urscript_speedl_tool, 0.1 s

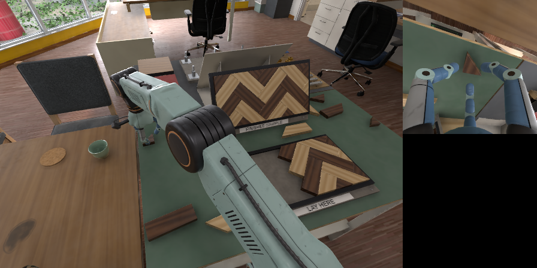R -214 554 522, 3 100 8, -7 -7 99, 49, tips 0 -32 146, 28 16 147, -28 16 147. Base. Camera 601, 0 72 69, 100 0 0

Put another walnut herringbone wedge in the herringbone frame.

speedl(in_tool([-0.008, 0.004, 0.060, 0.00, 0.00, 0.00]), a=5)
rq_move(180)
set_thumb([0.000, 0.046, -0.004])
set_index([-0.049, -0.030, -0.001])
set_middle([0.040, -0.029, 0.000])
set_base([0.000, 0.000, 0.00])
